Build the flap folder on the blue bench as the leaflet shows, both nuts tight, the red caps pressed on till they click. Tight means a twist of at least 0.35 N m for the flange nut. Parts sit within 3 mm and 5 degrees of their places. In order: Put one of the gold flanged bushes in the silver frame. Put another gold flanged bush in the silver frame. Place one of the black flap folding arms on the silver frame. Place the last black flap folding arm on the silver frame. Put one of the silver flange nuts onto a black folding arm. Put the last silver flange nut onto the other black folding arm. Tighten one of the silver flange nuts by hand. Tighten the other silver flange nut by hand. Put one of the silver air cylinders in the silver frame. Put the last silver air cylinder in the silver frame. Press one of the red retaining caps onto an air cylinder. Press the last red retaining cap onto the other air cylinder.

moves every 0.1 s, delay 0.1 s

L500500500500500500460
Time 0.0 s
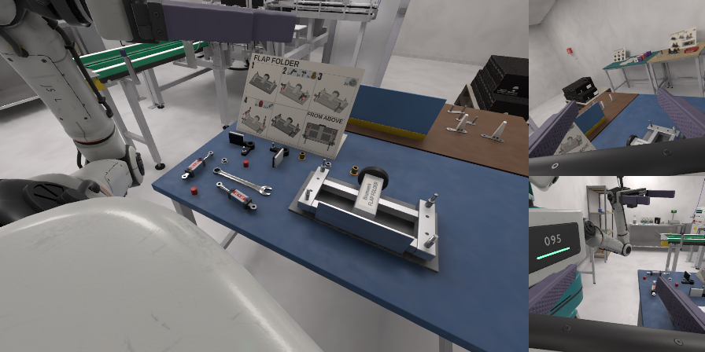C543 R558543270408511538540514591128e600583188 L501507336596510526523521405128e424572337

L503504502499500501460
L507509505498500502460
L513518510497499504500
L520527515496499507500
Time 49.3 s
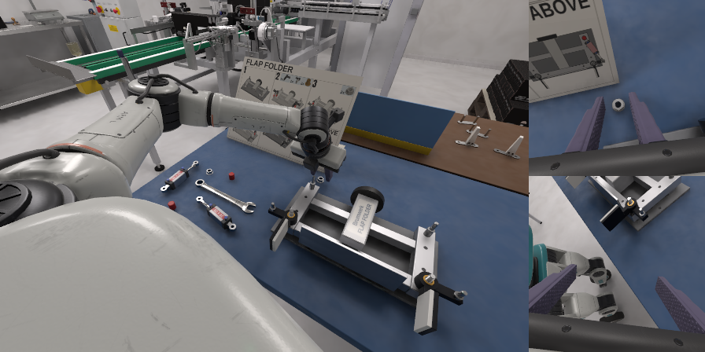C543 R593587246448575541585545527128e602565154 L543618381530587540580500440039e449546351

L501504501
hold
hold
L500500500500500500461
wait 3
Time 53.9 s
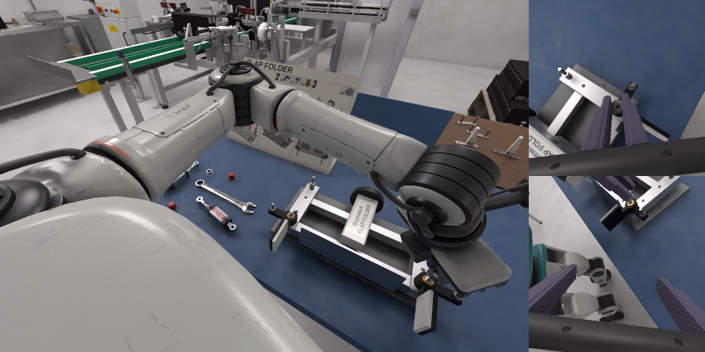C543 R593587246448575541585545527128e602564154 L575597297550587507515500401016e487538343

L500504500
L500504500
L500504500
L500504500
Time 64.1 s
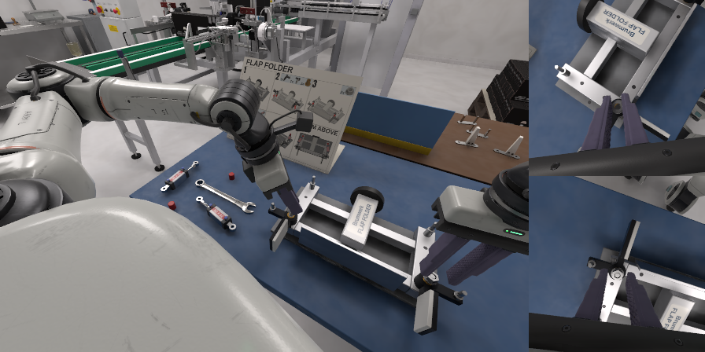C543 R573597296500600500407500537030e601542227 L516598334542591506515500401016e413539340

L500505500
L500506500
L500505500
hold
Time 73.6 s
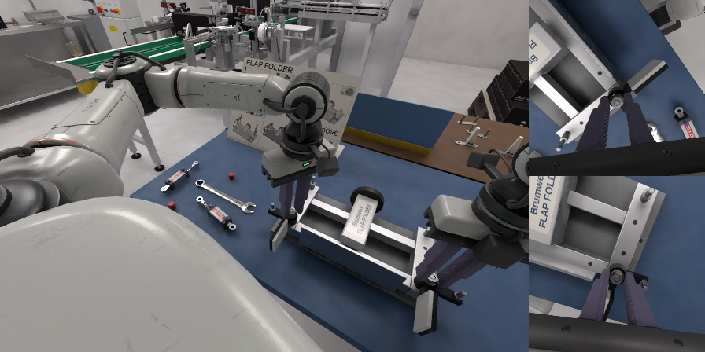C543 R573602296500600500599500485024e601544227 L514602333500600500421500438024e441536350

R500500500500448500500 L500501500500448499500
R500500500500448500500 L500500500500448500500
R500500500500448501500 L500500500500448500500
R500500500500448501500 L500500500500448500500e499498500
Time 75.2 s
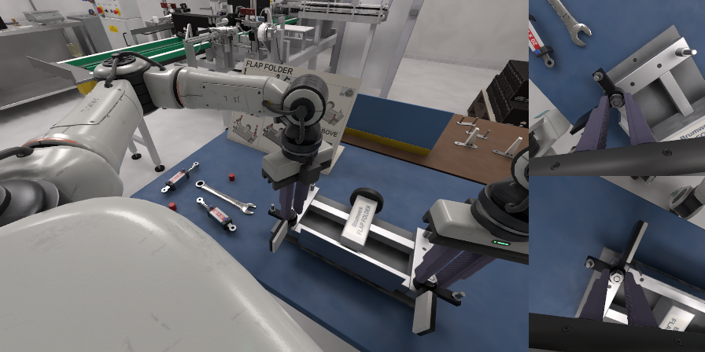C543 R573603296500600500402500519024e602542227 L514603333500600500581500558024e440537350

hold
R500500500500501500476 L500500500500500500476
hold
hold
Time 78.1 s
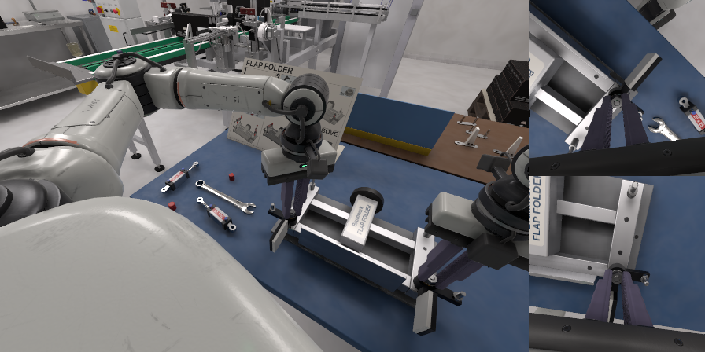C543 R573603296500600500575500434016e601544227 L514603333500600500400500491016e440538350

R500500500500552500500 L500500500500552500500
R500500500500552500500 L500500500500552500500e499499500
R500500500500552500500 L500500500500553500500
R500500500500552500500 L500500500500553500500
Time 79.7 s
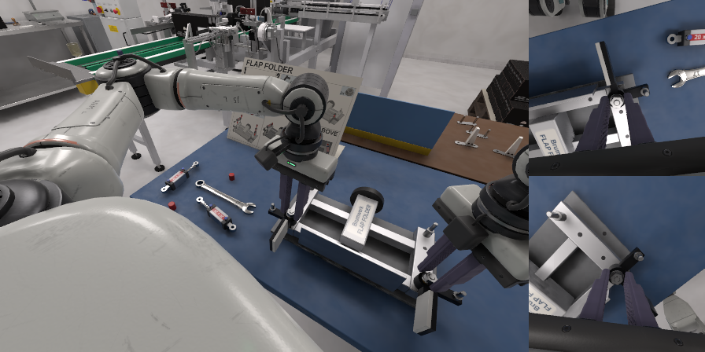C543 R573603296500600500531500405024e601545227 L514603333500600500410500543024e440538350

R499500500500448500500 L500500500500448500500
R500501500500448500500 L500500500500448500500e500498500
R500500500500448500500e500502500 L500500501500448500500
R500500500500448500500 L501500500500448500500
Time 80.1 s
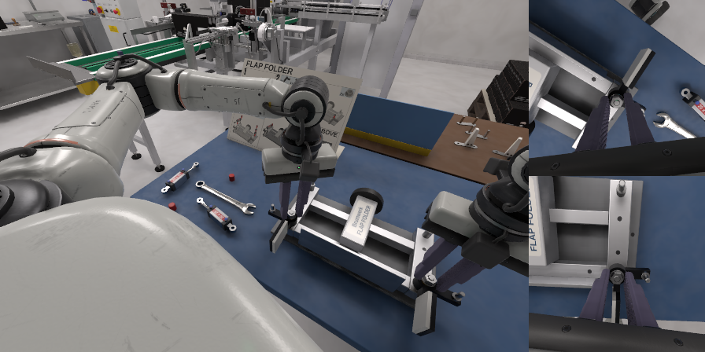C543 R573603296500600500590500456024e601545227 L514603333500600500406500465024e441538350

R500500500500448500500 L500500500500448500500e499498500
R500499500500448500500 L500499500500448499500
R500500500500448500500 L500500500500447499500
R500500500500448500500 L500500500500447500500
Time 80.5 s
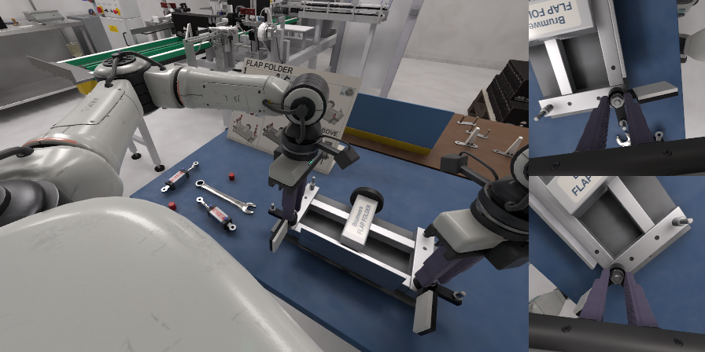C543 R573603296500600500594500535024e601544227 L514603333500600500461500408024e440537350

R501500500500448500500 L500500500500448500500
R500500500500448500500 L500500499500448500500e499497500
R500500500500448500500 L500500500500448500500
R500500500500448500500 L500500500500448500500
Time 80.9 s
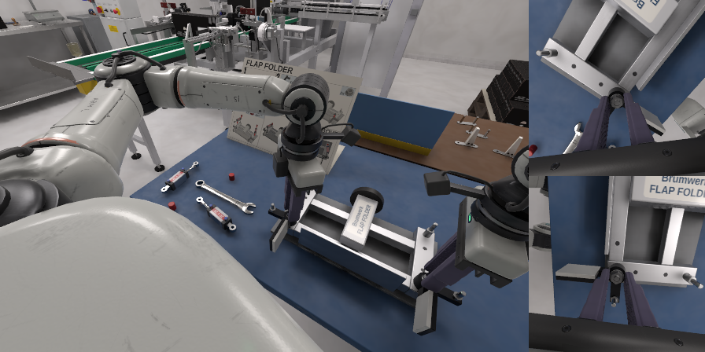C543 R573603296500600500540500592024e602543227 L514603333500600500539500408024e441537350

R500500500500448500500 L500500500500448500500
R500500500499448500500 L500500500500448500500
R500500500499448500500 L500500500500448500500e498497500
R500500500500447500500 L500500500500448500500
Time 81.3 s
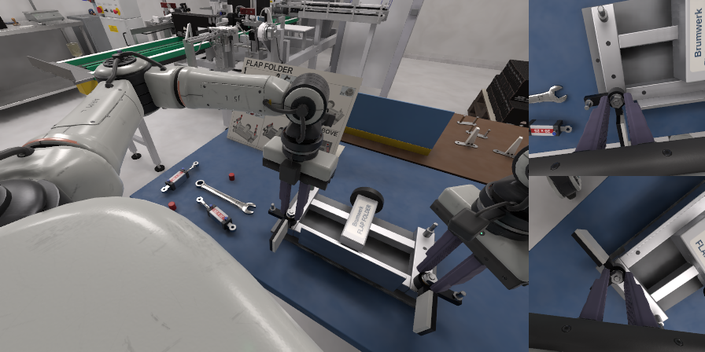C543 R573603296500600500462500592024e602542227 L514603333500600500594500465024e440536350

R500500500500447500500 L500500500500448500500
R500500500500448500500 L500501500500448500500
R500500500500448500500 L500500501500448500500
R500500500500452500500 L500500500500452500500e499497500
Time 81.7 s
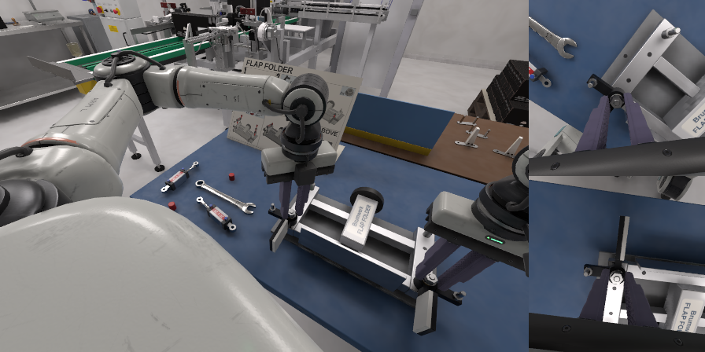C543 R573603296500600500407500536024e602542227 L514603333500600500590500543024e440537350

R500500500500471500500 L500500500500470500500
R500500500500490500500
hold
R500500500500500500476 L500500500500500500476
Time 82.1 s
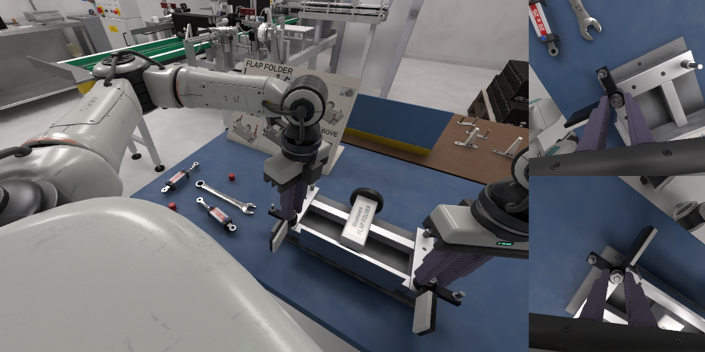C543 R573603296500600500400500510024e602542227 L514603333500600500576500565024e440536350

hold
hold
hold
hold
hold
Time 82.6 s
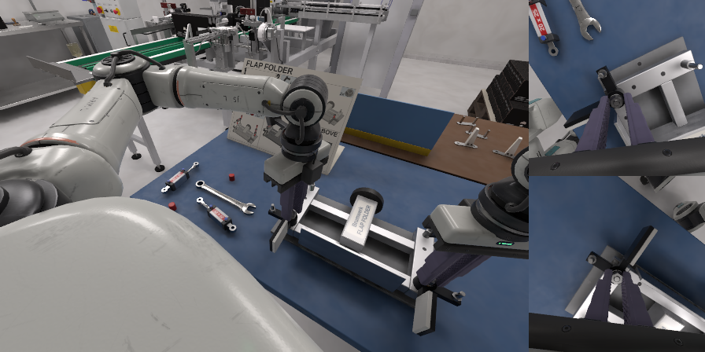C543 R573603296500600500400500510016e602542227 L514603333500600500576500565024e440536350

hold
hold
hold
hold
R500500500500523500500 L500500500500522500500
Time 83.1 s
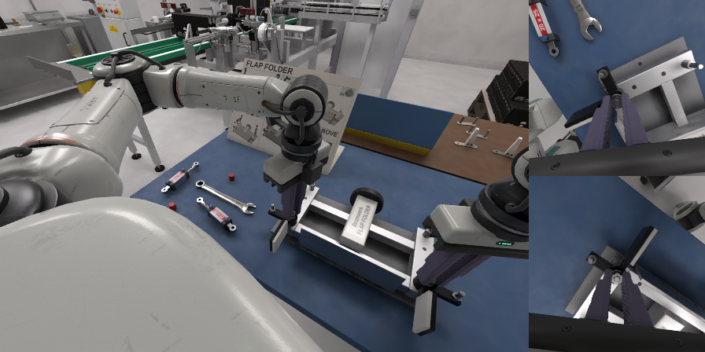C543 R573603296500600500400500510016e602542227 L514603333500600500576500565016e440536350

R500500500500545500500 L500500500500545500500
R500500500500551500500 L500500500500552500500
R500500500500552500500 L500500500500552500500
R500500500500552500500 L500500500500552500500e500499500
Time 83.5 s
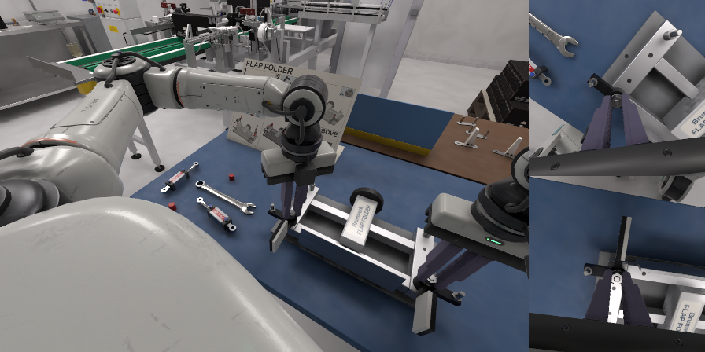C543 R573603296500600500426500567016e602542227 L514603333500600500600500507016e440537350

R500500500500552500500 L500500500500552500500
R500500500500552500500 L500500500500552500500
R500500500500552500500 L500500500500552500500
R500500500500553500500e500502500 L500500500500552500500e500498500
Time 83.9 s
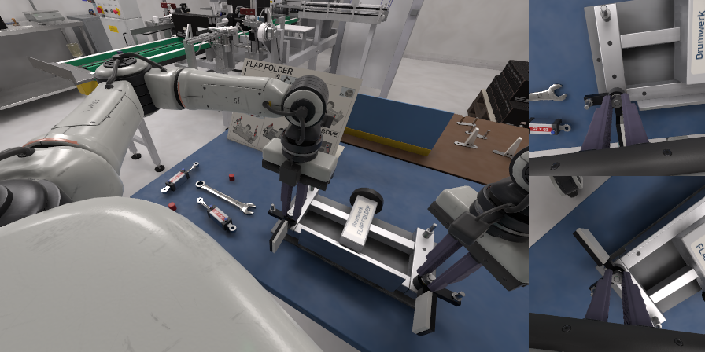C543 R573604296500600500497500600016e602543227 L514604333500600500574500433016e441538350

R500500500500553500500 L500500500500552500500
R500500500500552500500 L500500500500552500500
R500500500500552500500 L500500500500552500500
R500500500501552500500 L500500500500552500500
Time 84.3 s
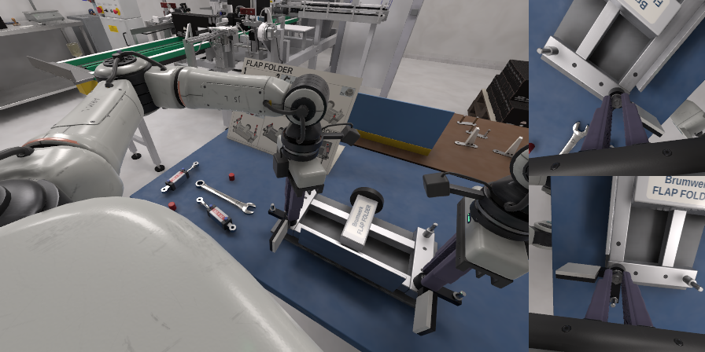C543 R573603296500600500571500571016e601543227 L514603333500600500503500400016e441537350

R500500500501552500500 L500500500500552500500e499499500
R500500500500552500500 L500500500500553500500
R500500500500552500500 L500500501500553500500
R500500500500552500500 L500500501500552500500
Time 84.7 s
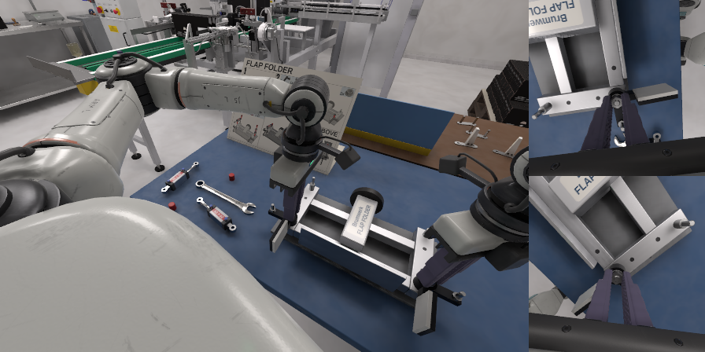C543 R573603296500600500600500498016e601544227 L514603333500600500430500429016e441538350

R500500500500552500500e500501500 L500500501500552500500e499498500
R500500500500552500500 L500500501500552500500
R500500500500552500500e500505499 L500500501500552500500
R500500500500553500500 L500500501500552500500
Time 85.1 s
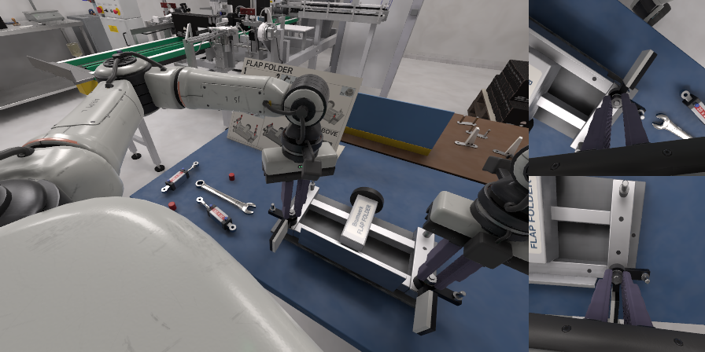C543 R573603296500600500575500434016e601544227 L514603333500600500400500491016e441537350

R500500500500553500500 L500500501500552500500
R500500500500552500500 L500500501500552500500
R500500500500552500500 L500500501500552500500e499499500
R500500500500552500500 L500500501500552500500
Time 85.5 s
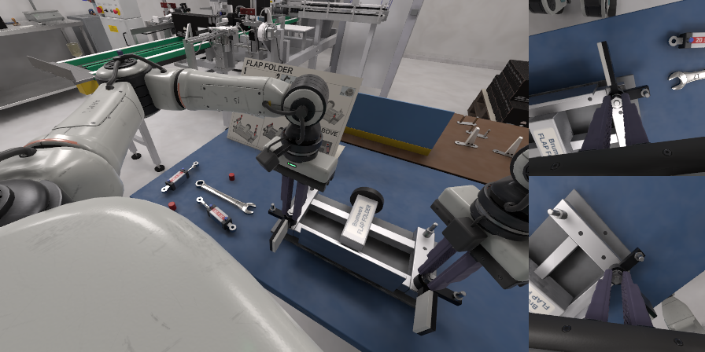C543 R573603296500600500494500400016e601546228 L514603333500600500432500573016e440538350

R500500500500548500510 L501500501500548500510
R500500500500530500508 L501500501500530500508
hold
L500500500
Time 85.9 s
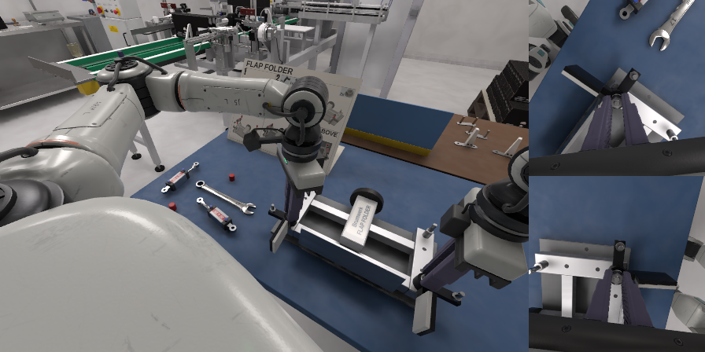C543 R573604296500600500441500419026e601548228 L514604333500600500481500598026e441539350

R500500500500496500500 L499500499500496500500
R500500500500478500500 L499500499500478500500
R500500500500458500500e500499501 L500500500500458500500e500497500
R500500500500449500500 L500500500500449500500
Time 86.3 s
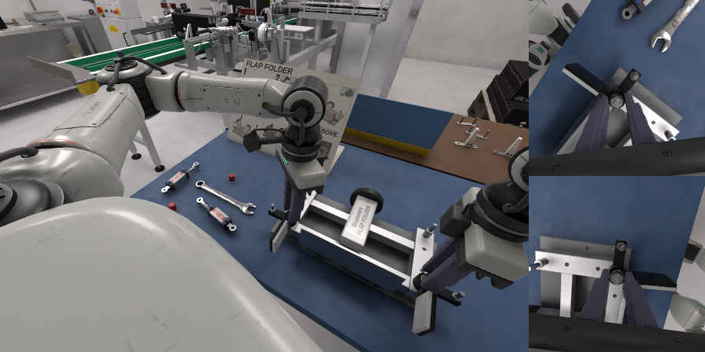C543 R573604296500600500462500407024e601547228 L514604333500600500459500591024e440538350

R500500500500448500500 L500500500500448500500
R500500500500448500500 L500500500500448500500
R500500500500448500500 L500500500500448500500
R501500500500448500500 L500500500500448500500e499498500
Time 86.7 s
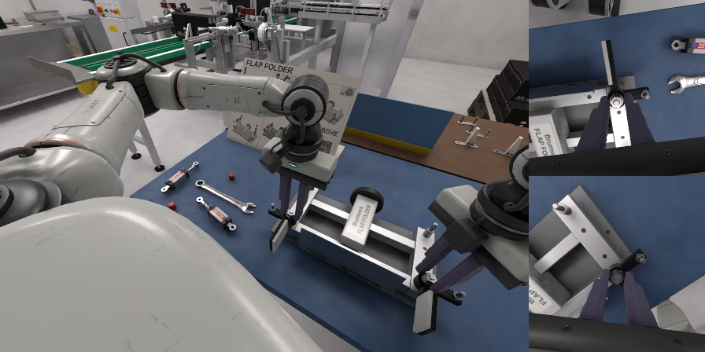C543 R573603296500600500540500409024e601545228 L514603333500600500406500534024e441538350

R500500500500448500500 L500500500500448500500
R500500500500448500500 L501500500500448499500
R500500500500448500500 L500500499500448499500
R500500500500448500500 L500500500500448500500e499497500
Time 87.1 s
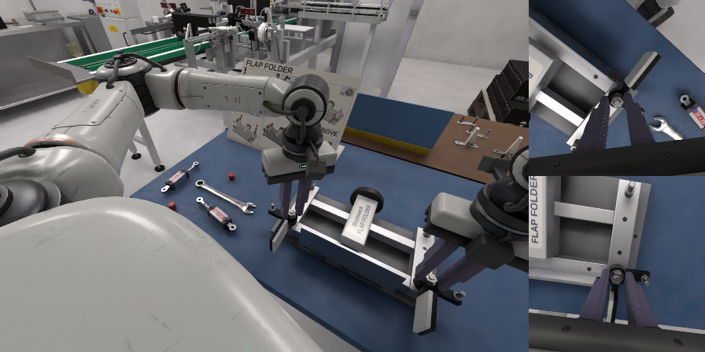C543 R573603296500600500594500466024e601544227 L514603333500600500410500456024e440538350

R500500500500448500500 L500500500500448500500
R500500500500448500500 L500500500500448500500
R500500500500448500500 L500500500500447500500
R500500500500448500500 L500500500500447500500
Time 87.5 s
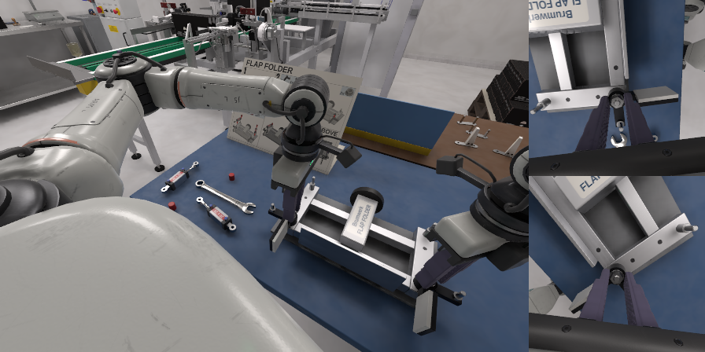C543 R573603296500600500590500544024e602543227 L514603333500600500470500405024e441537350

R500500500500447500500 L500500500500448500500e499498500
R500500500500447500500 L500500500500448499500
R500500500500448500500 L500500500500448499500
R500500500499448500500 L500500500500448500500
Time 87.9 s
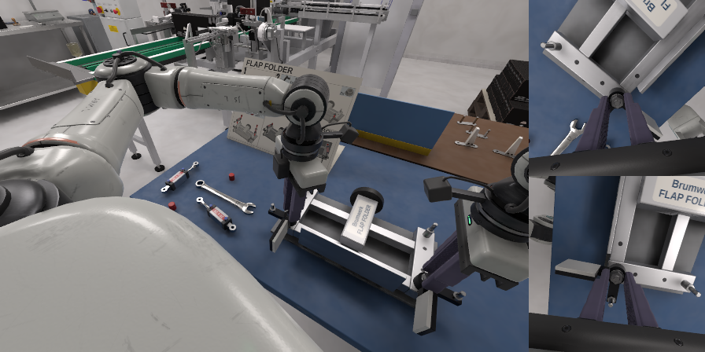C543 R573603296500600501530499595024e602543227 L514603333500600500548500413024e440537350

R500500500499448500500 L500500500500448500500e500498500
R500500500500448500500 L500500500500448500500
R500500500500448500500 L500500500500448500500
R500500500500448500500 L500500500500448500500e500499500
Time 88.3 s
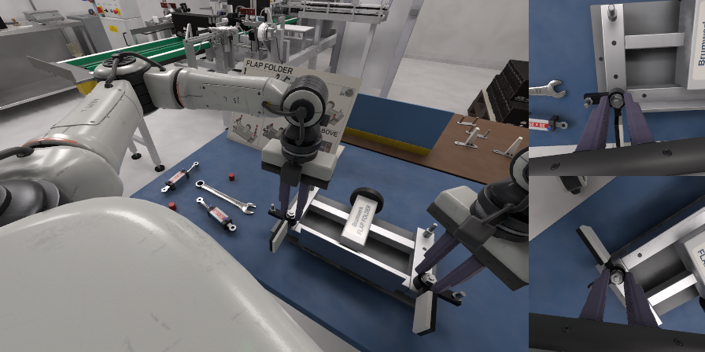C543 R573604296500600500452500588024e602542227 L514604333500600500597500474024e440537350

R500499500500448500500 L500500500500448500500
R500500500500448500500 L500500500500448500500
R500500500500452500500 L500500500500452500500e500498500
R500500500500470500500 L500500500500470500500
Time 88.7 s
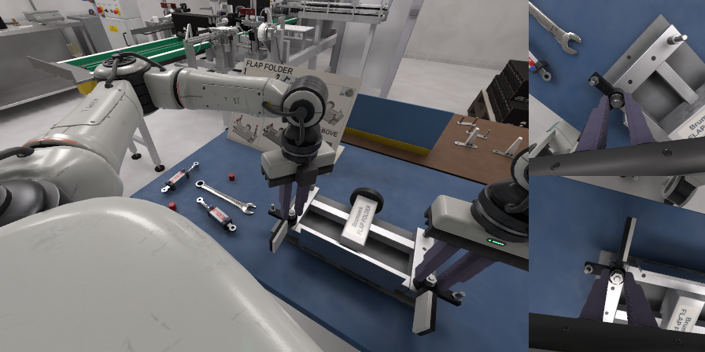C543 R573604296500600500404500527024e602542227 L514604333500600500586500551024e440537350

hold
hold
R500500500500500500476 L500500500500500500476
hold
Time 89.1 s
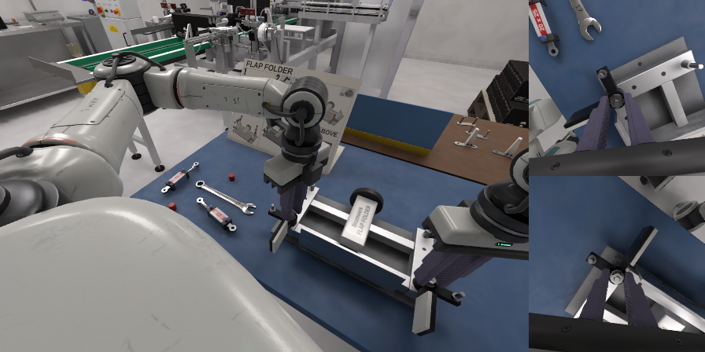C543 R573604296500600500400500510024e602542227 L514604333500600500576500565024e440537350

hold
hold
hold
hold
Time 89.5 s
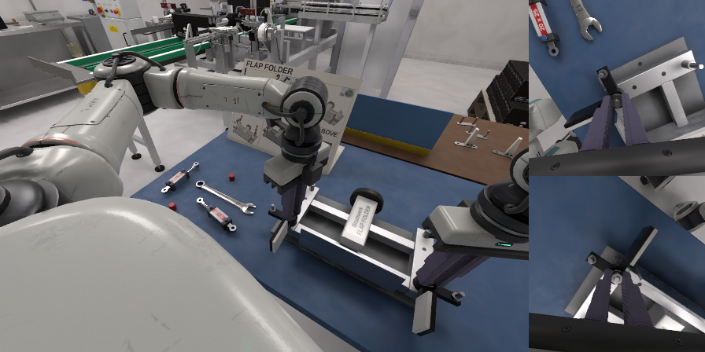C543 R573604296500600500400500510016e602542227 L514604333500600500576500565016e440537350

hold
hold
R500500500500523500500 L500500500500522500500
R500500500500545500500 L500500500500545500500
R500500500500551500500 L500500500500552500500
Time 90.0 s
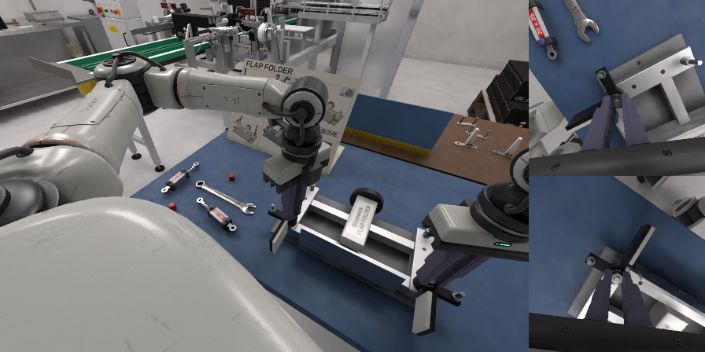C543 R573604296500600500406500534016e602542227 L514604333500600500589500545016e440537350

R500500500500552500500 L500500500500552500500e500499500
R500500500500552500500e499504502 L500500500500552500500
R500500500500552500500e500504501 L500500500500552500500e501499500
R500500500500552500500 L500500500500552500500
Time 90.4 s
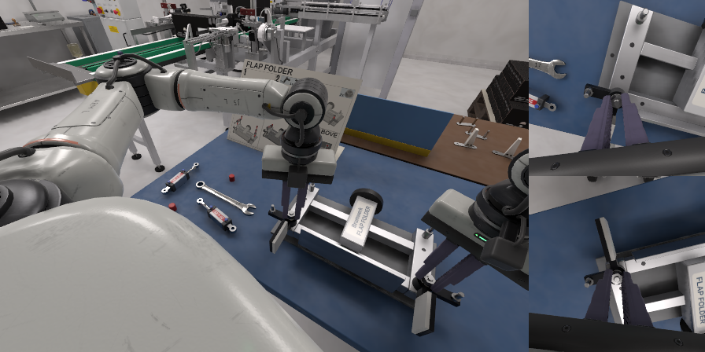C543 R573604296500600500450500586016e602543227 L514604333500600500597500477016e440538350

R500500500500552500500 L500500500500552500500
R500500500500552500500 L500500500500552500500
R500500500500553500500 L500500500500552500500
R500500500500553500500 L500500500500552500500e499498500
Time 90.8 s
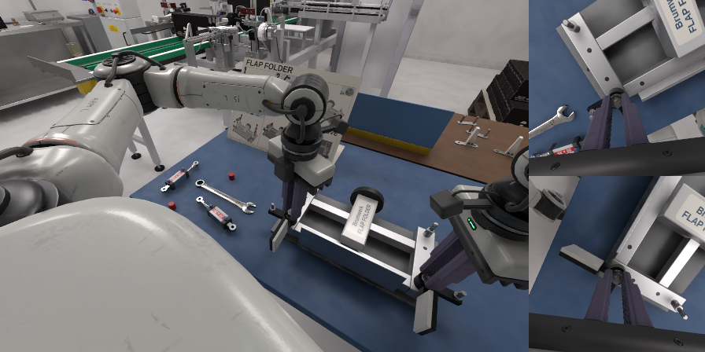C543 R573603296500600500537500593016e602542227 L514603333500600500542500409016e440537350

R500500500500552500500 L500500500500553500500
R500500500500552500500 L500500500500553500500
R500500500500552500500 L500500500500552500500
R500500500500552500500 L500500500500552500500
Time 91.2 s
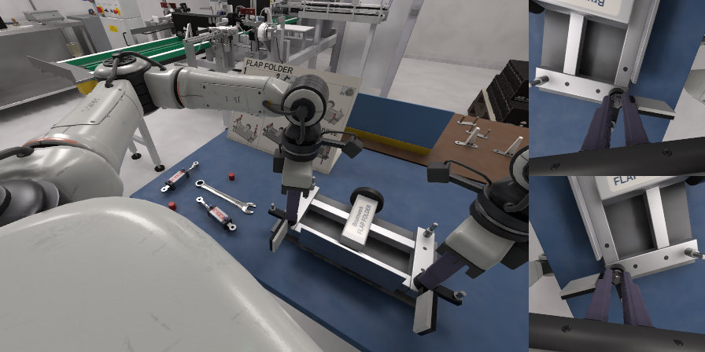C543 R573603296500600500588500547016e601543227 L514603333500600500473500404016e440537350

R500500500500552500500 L500500500500552500500e499499500
R500500500500552500500 L500500501500552500500
R500500500500552500500 L500500501500552500500
R500500500500552500500e500506499 L500500501500552500500
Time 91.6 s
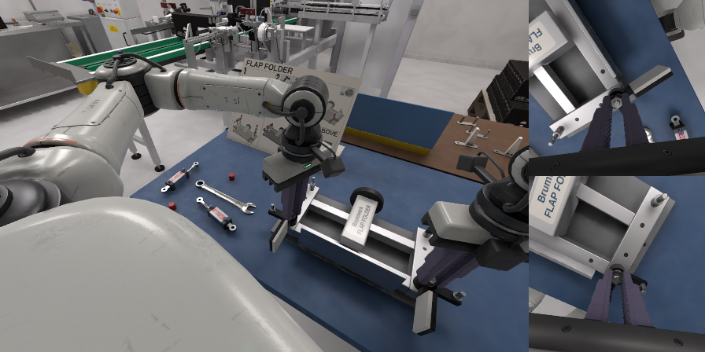C543 R573604296500600500591500459016e601544228 L514604333500600500408500462016e440538350

R500500500501552500500 L500500501500552500500e499499500
R500500500501552500500 L500500501500552500500
R500500500500553500500 L500500501500552500500
R500500500500553500500 L500500501500552500500
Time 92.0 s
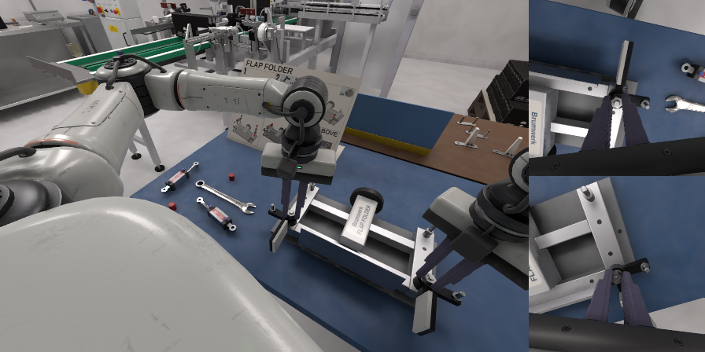C543 R573604296500600500534500406016e601546227 L514604333500600500408500540016e440538350

R500500500500552500500e500501500 L500500501501552500500e500498500
R500500500500552501500 L500500501501552500500
R500500500500548501510 L500500501500549500510
R500500500500530500508 L500500500500530500508
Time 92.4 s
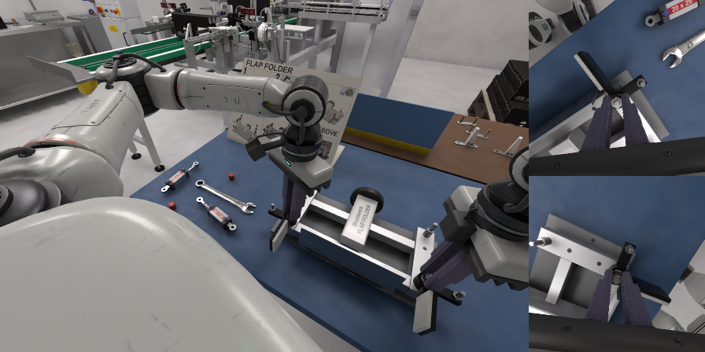C543 R573603296500600500456500410016e601547227 L514603333500600500465500594016e440538350

L500500500501510500500
hold
R500500500500500500500
hold
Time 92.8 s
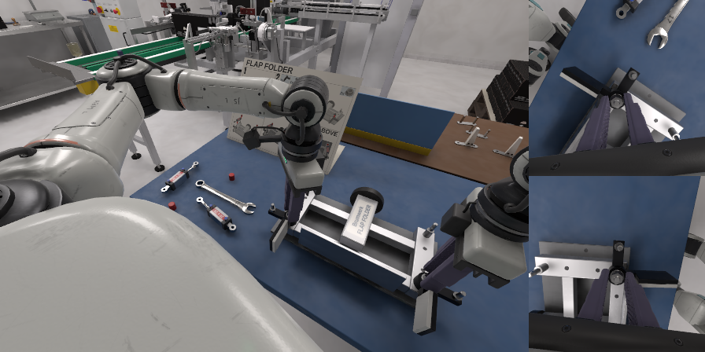C543 R573603296500600500441500419024e601547227 L514604333500600500482500598024e441538350

R500500500500496500500 L500500500500496500500
R500500500500477500500 L500500500500478500500
R500500500500458500500 L500500500500458500500
R500500500500450500500 L500500500500449500500e499498500
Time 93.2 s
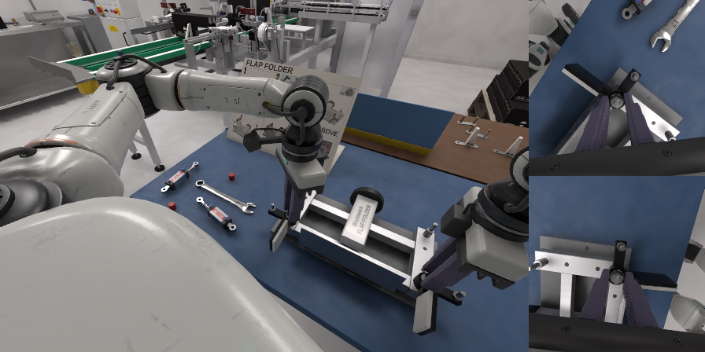C543 R573603296500600500463500407024e601546227 L514604333500600500459500591024e441538350

R500500500500448500500 L500500500500448500500
R500500500500448500500 L501500500500448500500
R500500500500448500500 L500500500500448500500
R500500500500448500500 L500500500500448499500e499497499
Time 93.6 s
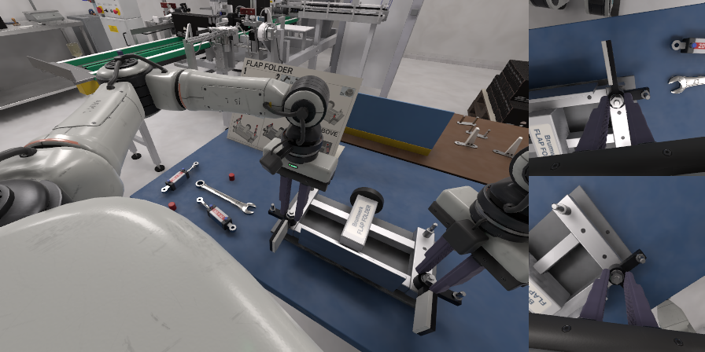C543 R573604296500600500540500408024e601545227 L514604333499600500406499534024e441538350

R500500500500448500500 L500500500500448499500
R500500500500448500500 L500500500500447500500
R500500500500448500500 L500500500500447500500
R500500500500448500500 L500500500500448500500
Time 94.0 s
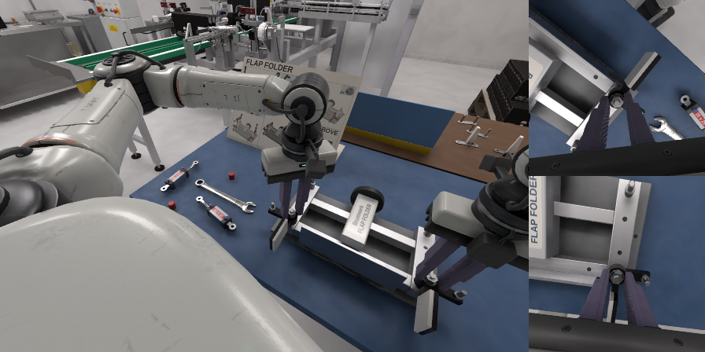C543 R573603296500600500590500456024e601544227 L514603333500600500407500464024e441537350

R500500500500447500500 L500500500500448500500e500496500
R500500500500447500500 L500500500500448499500
R500500500500448500500 L500500500500448499500
R500500500500448500500 L500501500500448500500
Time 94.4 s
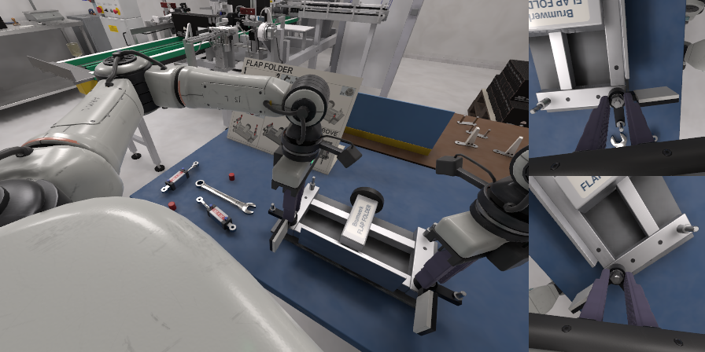C543 R573603296500600500590500544024e602543227 L514603333500600500470500404024e440537350

R500500500500448500500 L500500500500448500500
R500500500500448500500 L500499500500448500500
R500500500500448500500 L500500500500448500500e499497500
R500500500500448500500 L500500500500448500500
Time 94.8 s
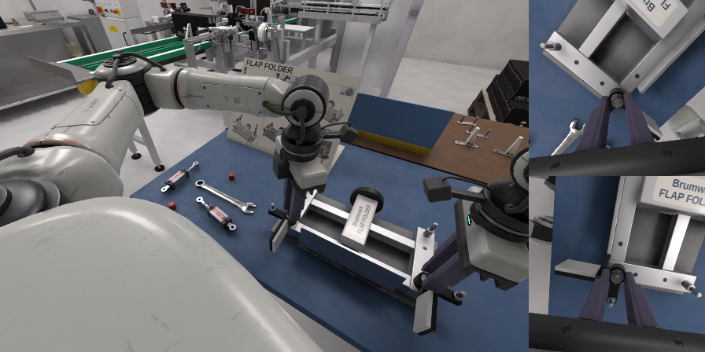C543 R573603296500600500530500595024e602542227 L514603333500600500548500412024e441537350

R500500500500448500500 L500500500500448500500
R500500500500448500500 L500500500500448500500
R500500500500448500500 L500500500500448500500
R500500500500448499500 L500500500500448500500e499498500
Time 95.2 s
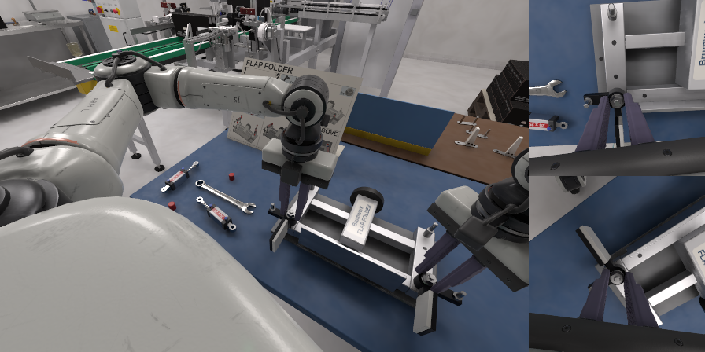C543 R573603296500600500452499588024e602542227 L514603333500600500597500474024e440537350

R500500500500448499500 L500500500500448500500
R500500500500448500500 L500500500500448500500
R500500500499452500500 L500500500500451500500
R500500500500470500500 L500500500500470500500
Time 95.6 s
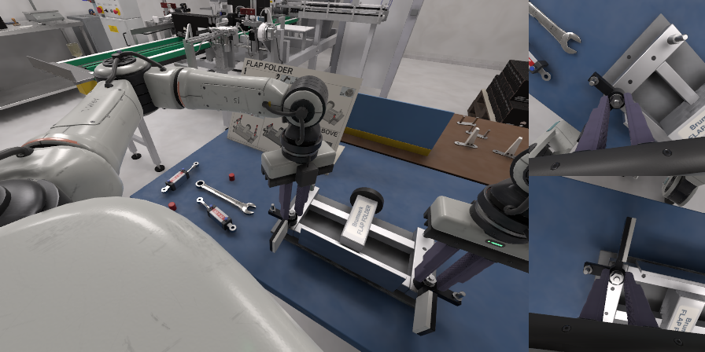C543 R573604296500600500404500528024e602542227 L514604333500600500586500551024e440537350

R500500500500490500500 L500500500500490500500
hold
R500500500500500500476 L500500500500501500476
hold
